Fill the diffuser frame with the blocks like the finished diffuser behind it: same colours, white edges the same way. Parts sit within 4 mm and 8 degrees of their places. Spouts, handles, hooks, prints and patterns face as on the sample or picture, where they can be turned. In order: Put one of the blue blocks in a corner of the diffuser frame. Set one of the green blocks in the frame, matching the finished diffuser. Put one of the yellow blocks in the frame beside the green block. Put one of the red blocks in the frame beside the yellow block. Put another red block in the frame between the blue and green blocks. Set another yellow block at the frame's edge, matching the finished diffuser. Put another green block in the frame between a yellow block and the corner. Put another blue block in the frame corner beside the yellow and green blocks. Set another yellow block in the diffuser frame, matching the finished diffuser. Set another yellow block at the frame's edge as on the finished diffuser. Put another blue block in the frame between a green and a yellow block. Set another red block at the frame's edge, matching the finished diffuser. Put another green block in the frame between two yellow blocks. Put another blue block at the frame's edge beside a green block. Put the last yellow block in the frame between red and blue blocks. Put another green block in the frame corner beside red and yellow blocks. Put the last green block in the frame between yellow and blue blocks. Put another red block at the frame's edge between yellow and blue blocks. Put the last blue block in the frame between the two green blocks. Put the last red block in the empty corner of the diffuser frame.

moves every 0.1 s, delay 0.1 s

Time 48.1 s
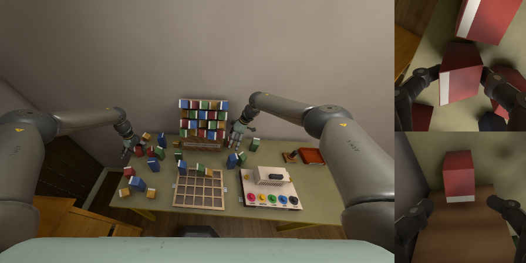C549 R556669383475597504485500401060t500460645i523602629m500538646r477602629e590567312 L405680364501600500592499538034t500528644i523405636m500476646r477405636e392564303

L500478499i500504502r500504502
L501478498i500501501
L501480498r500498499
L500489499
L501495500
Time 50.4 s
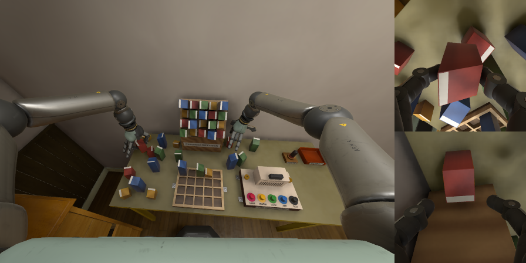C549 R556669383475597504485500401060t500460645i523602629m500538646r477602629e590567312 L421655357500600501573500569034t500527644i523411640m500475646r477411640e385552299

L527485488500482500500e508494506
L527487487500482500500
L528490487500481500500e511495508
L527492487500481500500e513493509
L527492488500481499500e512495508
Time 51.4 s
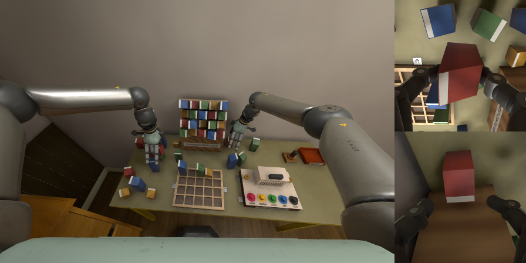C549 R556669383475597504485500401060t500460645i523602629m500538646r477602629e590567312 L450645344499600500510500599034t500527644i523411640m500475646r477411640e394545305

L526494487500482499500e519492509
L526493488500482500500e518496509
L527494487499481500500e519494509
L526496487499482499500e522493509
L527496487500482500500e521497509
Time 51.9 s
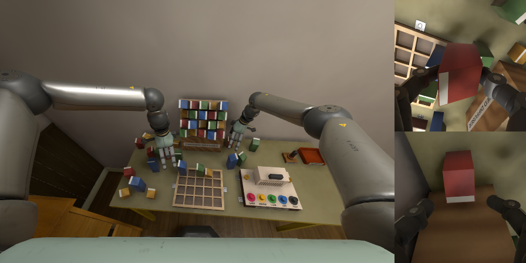C549 R556669383475597504485500401060t500460645i523602629m500538646r477602629e590567312 L464643338499600500475500597034t500527644i523411640m500475646r477411640e403541310

L527497487500481500500e521503509
L526499487500481500500e519505508
L526500487500481499500e520502507
L526501487500482499500e525497507
L526502487500482500500e525497507
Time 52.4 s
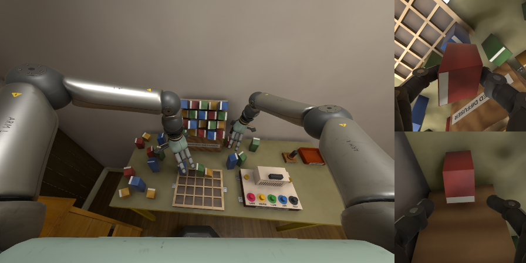C549 R556669383475597504485500401060t500460645i523602629m500538646r477602629e590567312 L479642332500600500443500582034t500527644i523411640m500475646r477411640e414541314

L526504487500481500500
L526506488499481500500
L526507488499481499500
L525507487500482499500
L525507487500482500500e526509504
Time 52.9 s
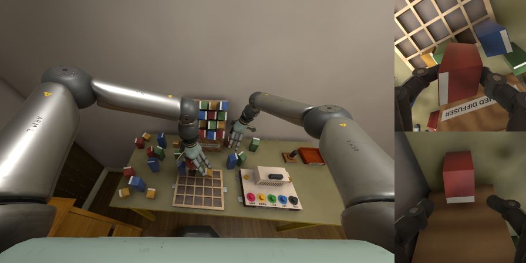C549 R556669383475597504485500401060t500460645i523602629m500538646r477602629e590567312 L494645325500600499418500557034t500527644i523411640m500475646r477411640e427544318

L526507487500482500500e528501503
L526509487500482500500e528501502
L525511488500482500500e527510501
L524515488500482499500e524518500
L520524490501485499500e521523500
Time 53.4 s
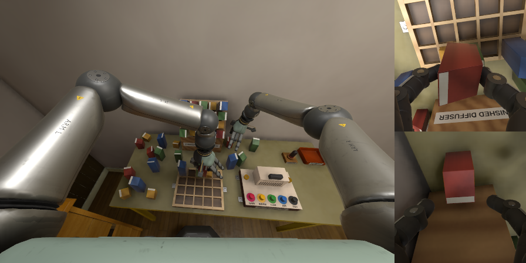C549 R556669383475597504485500401060t500460645i523602629m500538646r477602629e589567313 L508651319500600499403500525034t500527644i523411640m500475646r477411640e442547319

L514533492501489500500e520527499
L507539495500494500500e513532498
L502540497e505534497
L499530499e502525497
L498519499e502513498
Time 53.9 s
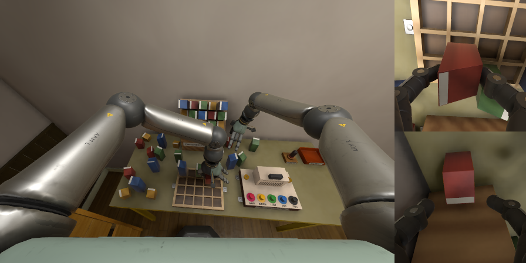C549 R556669383475597504485500401060t500460645i523602629m500538646r477602629e589567313 L515669316500600499400500508034t500527644i523411640m500475646r477411640e450563318

L499507499
hold
L499499499
hold
hold
hold
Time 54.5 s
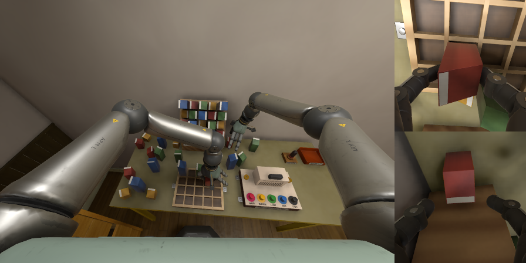C549 R556669383475597504485500401060t500460645i523602629m500538646r477602629e589567313 L515675316500600500400500508034t500527644i523411640m500475646r477411640e451566318

hold
L498499499
hold
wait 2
R499511498t500503500m500497500
R500522498t500507500m500493500
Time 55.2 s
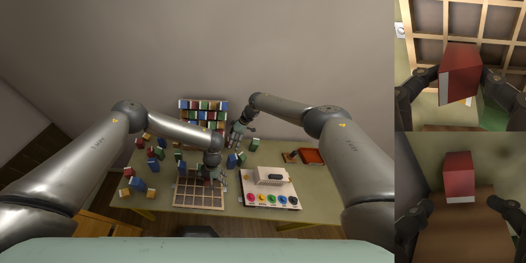C549 R556669383475597504485500401060t500460645i523602629m500538646r477602629e589567313 L515675316500600500400500508034t500527644i523411640m500475646r477411640e451566318

R499522498t500510500m500490500
R499515499t500512500m500488500 L499500499
R499509498t500502500m500496500 L498500499
R500504498t500510498i500497503m500485497r500497503 L498500499501499500500
Rt500502500i500501500m500499500r500501500 L499502499
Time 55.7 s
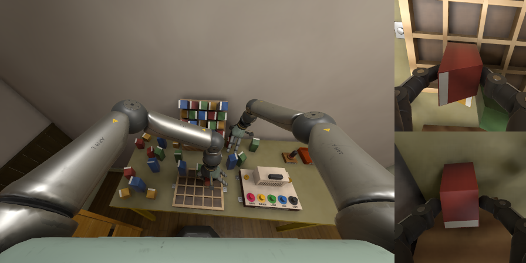C549 R556679383475597504485500401039t500470645i523602629m500527646r477602629e585573313 L515675316500600500400500508034t500527644i523411640m500475646r477411640e450567318

R499499498t500501500 L499505498
R499496498t500509498i500499500m500487497r500499500 L499506499
R499492498t500518494i500496503m500473490r500496503 L499506499
R499485498t500524492i500493506m500466485r500493506 L499505499
R499479498t500523492i500494505r500494505 L499504499
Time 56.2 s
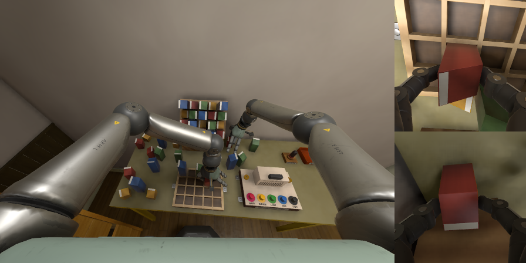C549 R556678383475597504485500401035t500472645i523598633m500525646r477598633e585573313 L515678316500600500400500507034t500527644i523411640m500475646r477411640e451569317

R499477497t500524492i500495503m500466485r500495503 L499502499
R499480498i500496503r500496503 L499501499
R499488498i500497502r500497502
Ri500495503r500495503
Ri500497502r500497502
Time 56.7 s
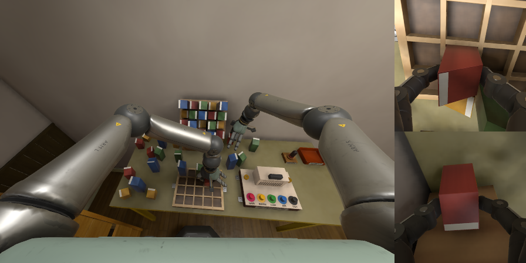C549 R556669383475597504485500401034t500473644i523591639m500525646r477591639e589567313 L515679316500600500400500507034t500527644i523411640m500475646r477411640e451570317

hold
Ri500497501r500497501 Lt500482495i500501500m500527490
Ri500498501r500498501 Lt500494499i500501500m500510498
R499497498 L499499498500501500500t500501500i500499500m500500501
R499493498i500496502r500496502 Li500497498m500499500
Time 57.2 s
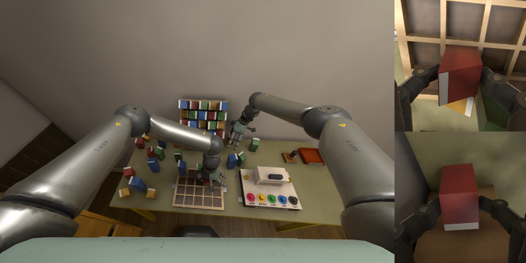C549 R556669383475597504485500401034t500473644i523585642m500525646r477585642e589567312 L515679316500600500400500507035t500528645i523415643m500475647r477411640e451570317

R500488497 Lt500501500
R500479493 Lm500500499
R500470488 L499499499t500503500m500498500
R500465483i500497501r500497501 L499497499t500507500i500495497m500493500r500496497
R500466477 L499495499t500512500i500491493m500488500r500491493
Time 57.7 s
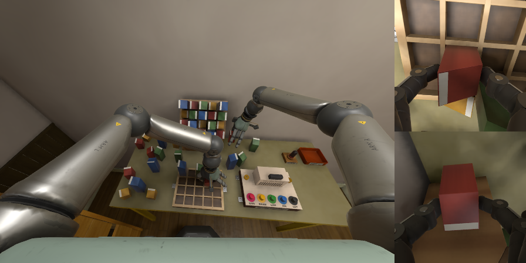C549 R556659380475597504485500401034t500473644i523582644m500525646r477582644e596562310 L515679316500600500400500508040t500530645i523411640m500472647r477411640e451570317

R499468471499499500500 L499491499t500509500i500491493m500490500
R498473468i500498501r500498501 L499485500i500492493m500494500r500494495
R497476465 L496471501500499500500i500493494r500496497
R496476464500499501500 L491459503r500496497
R494478463e521489484 L478459509e474470505
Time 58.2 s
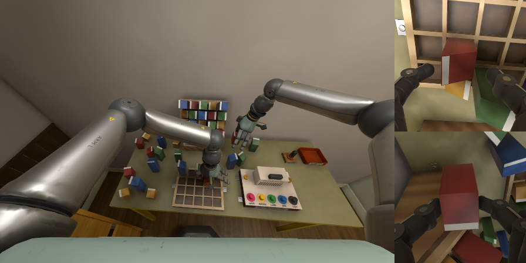C549 R556644364475597504485500401034t500473644i523578645m500525646r477578645e611554302 L514669317500600500400500507060t500540645i523400631m500462647r477406637e449565318

R492482462499499500500 L466466514r500496497
R488490461 L459475519i500499499r500496496
R485496462499499500500 L456481522r500496496
R481499463499498500500 L455484524500500500500
R477500465 L455487524e460485493
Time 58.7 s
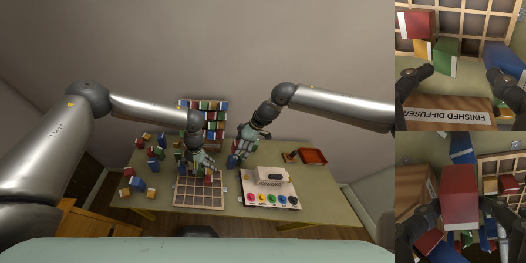C549 R551638344475597503487500401034t500473644i523578645m500525646r477578645e621551293 L494654327500600500400500507060t500540645i523398629m500462647r477403634e430552319

R472501468500499500500 L454492525
R468501472500499501500 L454498526
R464502477499498501500 L454501527501501500500r500496497
R462502483 L456502527
R460501488500499500500 L456503529503502500500
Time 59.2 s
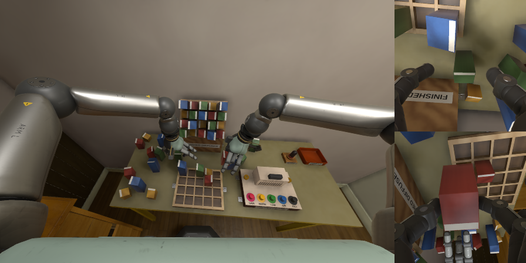C549 R534639329474597502490499401034t500473644i523578645m500525646r477578645e618554296 L470652341501600501400501508060t500540645i523398629m500462647r477402634e410548314

R460501492500499500500e470499524 L458503529505504500500r500496496e479497490
R459501495500499500500 L458502530505505500500r500496497e483496491
R459501499500499500500 L458502531505505500500
R459500502500499500500 L459502531506504500500
R460501504500499500500 L460502532506504500500
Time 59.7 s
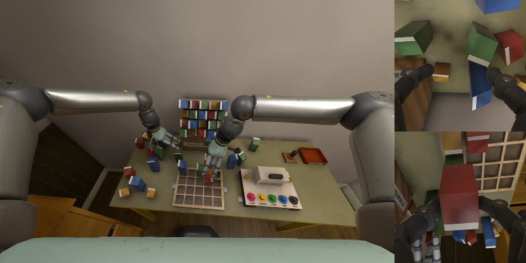C549 R512639327474597502491499400034t500473644i523578645m500525646r477578645e602554308 L447653358501600508401500516060t500540645i523398629m500462647r477398630e399546308

R461502506 L461502533505505499500
R466505506 L462503533505505499500
R475512504500499501500 L463503534506504500500e499505500
R485521503 L464503534506504500500e504504503
R494530502 L466504535505505499500
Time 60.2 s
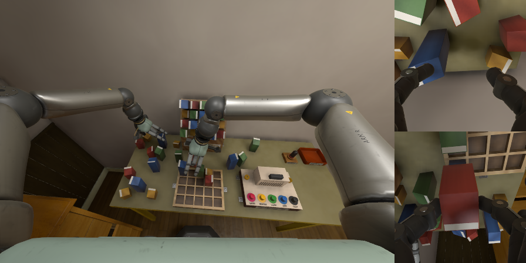C549 R494644330474597501493499400034t500473644i523578645m500525646r477578645e584557316 L426656378504598517403500524060t500540645i523398629m500462647r477397629e394549305

R499537500 L467508535505505499500e510519507
R501539499 L471517530505504500500e513528508
R501538499 L476525525504503500500
R501532499 L487532514
R502527498 L496536505
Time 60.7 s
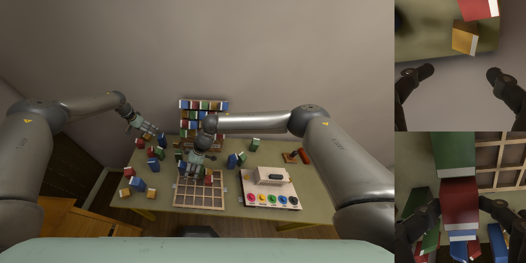C549 R493665330474597500493499400034t500473644i523578645m500525646r477578645e580569315 L410666395508597524405500532060t500540645i523398629m500462647r477397629e400559308

R501517498e495508500 L500528500
R501511498 L501518498501500500500
L501507498
R501500499
hold
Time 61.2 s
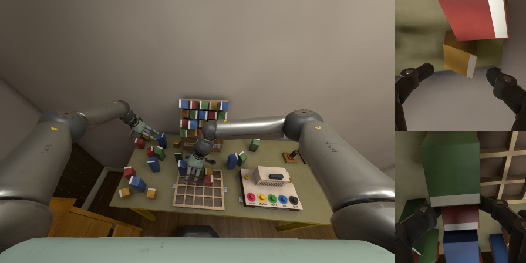C549 R493672330474597501493499400034t500473644i523578645m500525646r477578645e578573315 L409676396508597525405500532060t500540645i523398629m500462647r477397629e406570310

hold
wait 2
R502499500 L502498497
R503499500 L503498497
hold
hold
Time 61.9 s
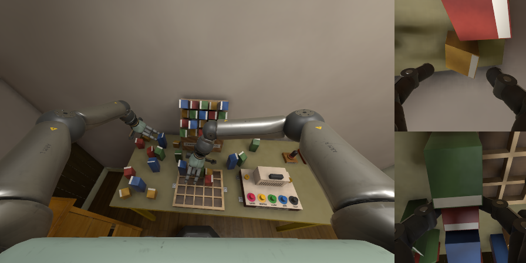C549 R493672330474597501493499400034t500473644i523578645m500525646r477578645e579573315 L410676396508597525405499532060t500540645i523398629m500462647r477397629e405569310

hold
L501508498t500499500m500501500
L501518498501500501500t500496500m500505500
R501500499 L501519497t500492500m500508500
R500500499500500499500 L500513498t500489500m500511500
R500500498 L501507498t500488500m500511500
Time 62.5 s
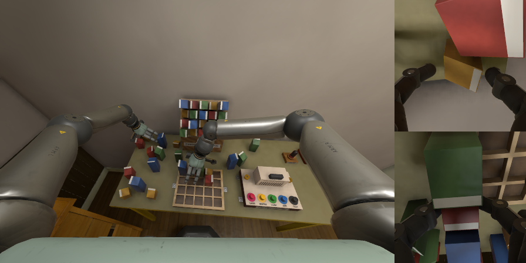C549 R493672330474597501493499400034t500473644i523578645m500525646r477578645e579573315 L410683396507597525405499532054t500537645i523398629m500465647r477397629e408574310

R500501498 L501503498t500497500i500500501m500505499r500501501
R501503499501501500500 L500500498500499500500t500490498i500503503m500516496r500504504
R501505499 L501498498t500482494i500506505m500528489r500506505
R501506499500500500500 L501495498t500476492i500506505m500534486r500506505
R501506499 L501491498i500506505m500532486r500506505
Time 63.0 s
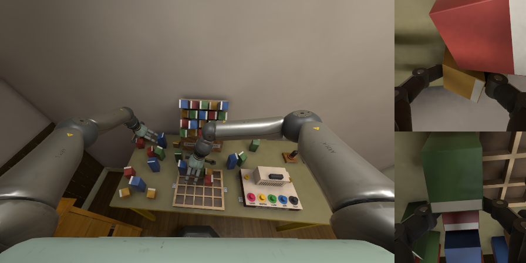C549 R493674330475597502492500400034t500473644i523578645m500525646r477578645e577574315 L410685396507597525405499531035t500529644i523400631m500476646r477400632e410577310

R501505499 L501484498t500476492i500506505m500533486r500506505
R500503498 L501479498i500507505r500507505
R500502498 L501477498i500507505
R501501499 L501480497t500477492i500507504
L501487498i500507504m500534485r500504503
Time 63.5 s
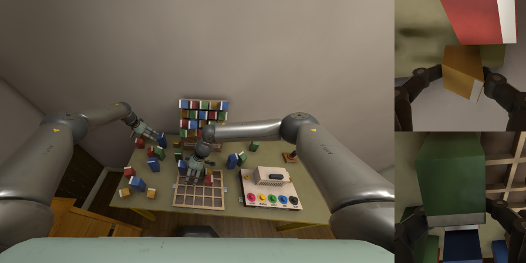C549 R493677330475597501493499400034t500473644i523578645m500525646r477578645e577575315 L410677396507597525405499531034t500527644i523409638m500476646r477410639e405570310

Lr500505503
Li500506503r500504502
Lr500501500
Rt500517495m500473490 L501497498i500505502r500501501
Rt500506499m500490498 L501491498i500504502r500504502
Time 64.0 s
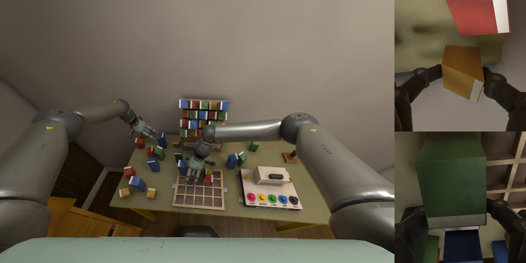C549 R493677330475597501493499400034t500473644i523578645m500525646r477578645e577575315 L410675396507597525405499531034t500527644i523418643m500476646r477415642e404568310

R501500499500499500500t500499500m500500501 L501481498r500503502
Rm500501500 L503468496i500502501r500499499
R501500499t500499500 L507458492r500500499e486469495
Rt500499500m500500499 L516461482
Rt500497500m500502500 L525468471r500502501
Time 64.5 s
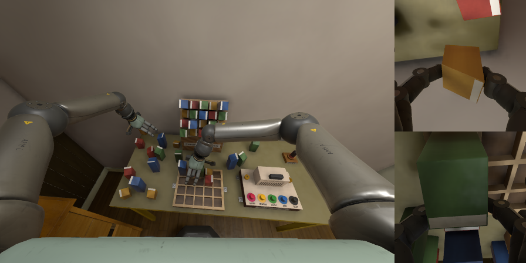C549 R493677330475597501494499400038t500471645i523578645m500527647r477578645e577575315 L411662394507596525405499531034t500527644i523422645m500476646r477416643e398558307

R501497499t500493500i500508496m500507500r500508496 L531478464r500505502
R501495499t500489500i500514492m500511500r500514492 L535484462
R501491499t500491500i500519488r500516491 L537487462
R502486499i500515490m500506500r500515490 L537489463
R506472498i500511492r500512491 L538491462e498494498
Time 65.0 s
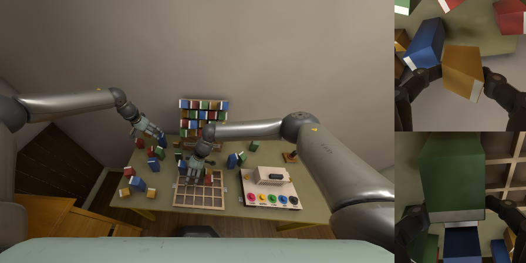C549 R493675330475597501493499400055t500463645i523589639m500536647r477589639e577574315 L427651376506596526405498531034t500527644i523422645m500476646r477422645e387549300

R512462496500498499500i500507494r500509493 L538492463e503494502
R525464494500493498500i500505496 L539493464e504495503
R538475491500489498500 L539493465e509497507
R546485492500486498500 L540494465500499500500e513498510
R549492494500485497500 L541494465500498499500e517497512
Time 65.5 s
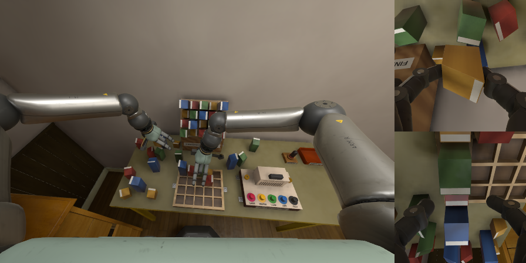C549 R503659328477597499503500400060t500460645i523602629m500538647r477602629e588564314 L448648356506596525405498531034t500527644i523422645m500476646r477422645e388546300

R551495496500484497500 L542494465499497499500
R551496498501484497500 L541494466499497500500
R550496502501484497500 L541495467499496500500
R550496505501483497500e524486487 L542497467500496500500
R548496508501483497500 L542501468500496500500
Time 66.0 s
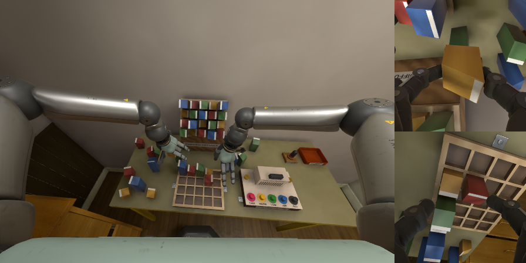C549 R531656327483598494533500406060t500460645i523602629m500538647r477602629e606557306 L470644338505597526403499526034t500527644i523422645m500476646r477422645e400544309

R547496512501483497500 L543504469500496500500
R546496515502483497500 L542508470499496500500e550506516
R544496519503483497500 L542510471499496499500e556499512
R542497522502482497500 L542511471500496499500e559497509
R540499525502482497500 L543511471500496500500e560503505
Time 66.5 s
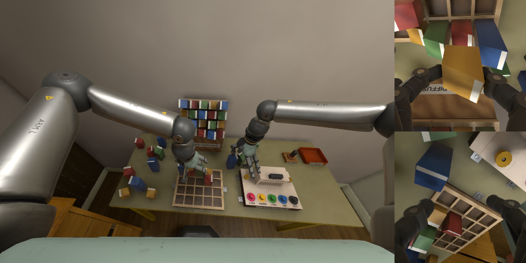C549 R557654335490599493561500421060t500460645i523602629m500538647r477602629e616550298 L493647322503597526402499518034t500527644i523422645m500476646r477422645e427545318

R538503528503483497500 L542512473499496500500e561499499
R537505531503483497500 L542513473500497500500e561502494
R534505534503484498500 L542512475500497500500e553512492
R532506536503484498500 L539516475499496499500e548519490
R530505538504484498500 L529524483500497499500
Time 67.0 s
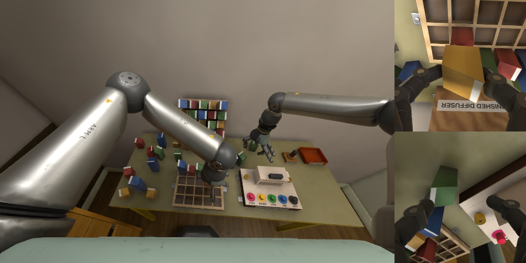C549 R578656352496600494584500445060t500460645i523602629m500538647r477602629e614548299 L517655308501597526401498511034t500527644i523422645m500476646r477422645e460548317

R526505538504485498500 L517534490e519535493
R523506537503486498500 L507540494
R519507533502488498500e475517517 L500540498e502536495
R512507523502492499500 L498529499e495532497
R507507511502496499500 L498517499e494523498
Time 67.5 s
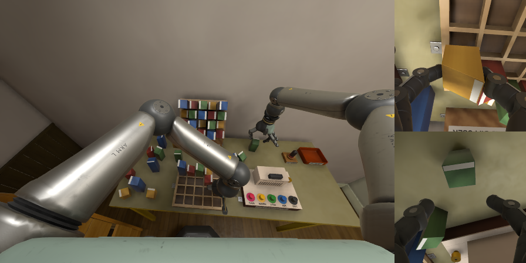C549 R593660372500600499595500470060t500460645i523602629m500538647r477602629e603553307 L526674302501597526400498508034t500527644i523422645m500476646r477422645e471565313

R502502504 L499507498
R500499499
R499499498500500500500 L499499499
hold
hold
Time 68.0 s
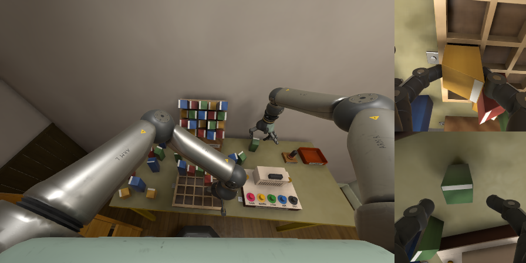C549 R595663376500600500596500473060t500460645i523602629m500538647r477602629e600555309 L526679302501597526400499509034t500527644i523422645m500476646r477422645e470571313

hold
R499498498
R499498497
R498498497 L498499499
hold
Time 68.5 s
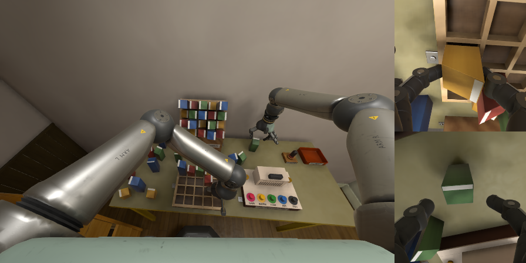C549 R595663376500600500596500473060t500460645i523602629m500538647r477602629e600555309 L526679302501597526400499509034t500527644i523422645m500476646r477422645e470571313

hold
hold
R498510498500499500500t500503500m500497500
R498521498t500506500m500494500
R498522498t500510500m500490500 L499500499501499500500
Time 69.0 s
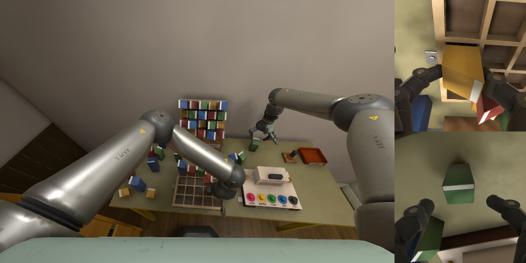C549 R595664376500600500597500474060t500460645i523602629m500538647r477602629e600556309 L526679303501597526400499509034t500527644i523422645m500476646r477422645e470571313

R498516499t500512500m500489500 L498500500
R499509499t500502500m500498500
R499504499t500507499i500498502m500489498r500499501 L499500499
Rt500501500i500501500m500499500r500500499 L499503499
Rt500505500m500495500 L499505499
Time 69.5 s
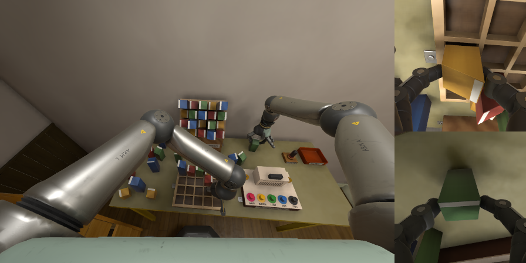C549 R594673375500600500597500474041t500470645i523602629m500528646r477602630e597562310 L526679303501596527400499508034t500527644i523422645m500476646r477422645e470571312

R499496498t500506499i500499500m500492498r500500499 L499506499
R499492498t500514496i500497503m500478492r500499501 L499506499e497511498
R499484498t500522492i500494505m500466485r500497502 L499505499e495513498
R499478498t500523492i500494505r500495504 L499504499e496512498
R499477498t500524491i500493505m500466485r500494504 L499502499
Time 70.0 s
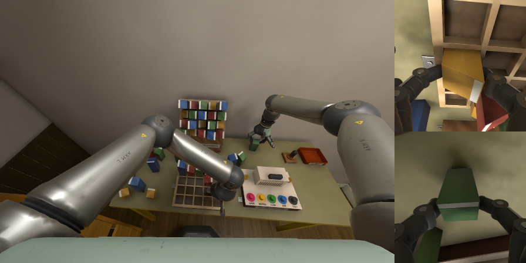C549 R594670375500600500597500474035t500472645i523598633m500525646r477597634e598560309 L526683303501596526400499508034t500527644i523422645m500476646r477422645e469576312

R499480498t500523492i500494505r500496503 L499501499
R499488499i500495503r500497502
Ri500494504
hold
Ri500495503r500499500
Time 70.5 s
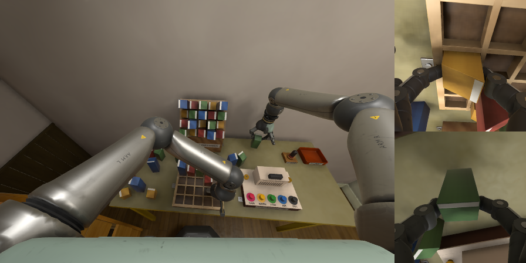C549 R594662376500600500597500474034t500473644i523589639m500524646r477589640e600555309 L526684303501596527400499508034t500527644i523422645m500476646r477422645e468577312

R498498498 Lt500482494m500526490
R496495495500502500500r500497502 L499500499501499500500t500494499m500509498
R492490492500504500500i500498501r500495503 Lt500501500m500500501
R486484487500507500500 L499499499m500499500
R480478482500511500500i500498501r500498501 Lt500501500
